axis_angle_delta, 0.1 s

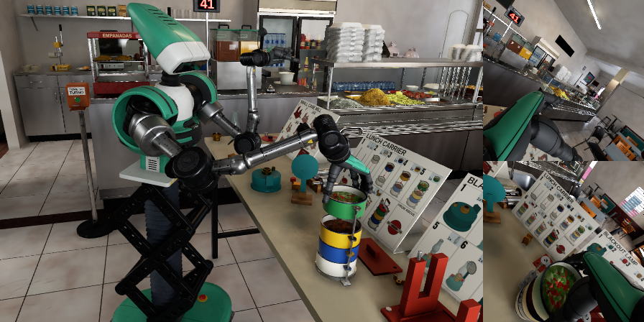R 629 -263 232, -2 2 -100, 70 71 1, 96, tips 15 -15 122, 21 108 123, 4 107 125, -12 104 122, -28 100 105. L 404 380 531, 90 40 -17, 36 -91 -21, 96, tips 15 12 123, 21 -106 124, 4 -106 125, -13 -107 122, -28 -104 102. Base. Camera 567 -1175 646, -22 91 -35, 97 24 2

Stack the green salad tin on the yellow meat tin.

right position: -0.1 0.0 -0.3; gripper: 9.2; thumb: -0.4 1.2 0.2; index: -0.1 -1.1 0.3; middle: 0.1 -1.2 0.1; ring: 0.1 -0.7 0.1; little: 0.0 -0.1 0.0
left position: 0.0 0.0 0.0
base: 0.0 0.0 0.0
